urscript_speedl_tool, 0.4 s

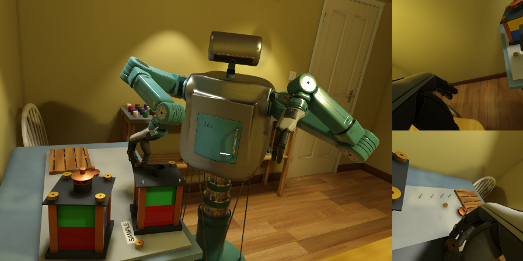R -150 403 877, 0 100 0, -83 0 56, 18, tips 14 30 124, 24 64 125, 6 62 124. L 288 284 801, 0 100 0, 42 0 91, 96, tips 15 12 123, 21 -106 124, 4 -106 125. Base. Camera 1384, 3 29 96, 99 -11 0

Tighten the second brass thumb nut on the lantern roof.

speedl(in_tool([0.002, 0.000, -0.002, 0.01, 0.01, -0.74]), a=5) # right
rq_move(201) # right
set_thumb([-0.014, -0.027, 0.007]) # right
set_index([0.003, 0.010, 0.003]) # right
set_middle([0.001, 0.015, 0.005]) # right
speedl(in_tool([0.000, 0.000, 0.000, 0.00, 0.00, 0.00]), a=5) # left
rq_move(0) # left
set_thumb([0.000, 0.000, 0.000]) # left
set_index([0.000, 0.000, 0.000]) # left
set_middle([0.000, 0.000, 0.000]) # left
set_base([0.000, 0.000, 0.000])
